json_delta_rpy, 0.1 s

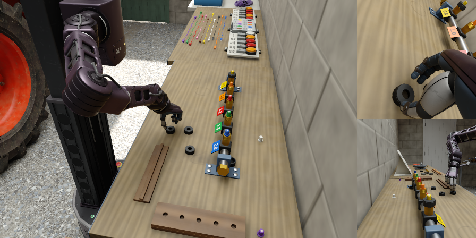R 335 -132 878, 0 0 -100, 53 85 0, 37, tips 13 16 104, 20 65 105, 5 66 105, -8 34 54, -18 33 49. Base. Camera 512 -911 1495, -15 79 -60, 98 19 0

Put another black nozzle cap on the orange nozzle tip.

{"arm": {"position": {"x": 0.0, "y": -0.1, "z": -3.6}, "grip": 0.51}}
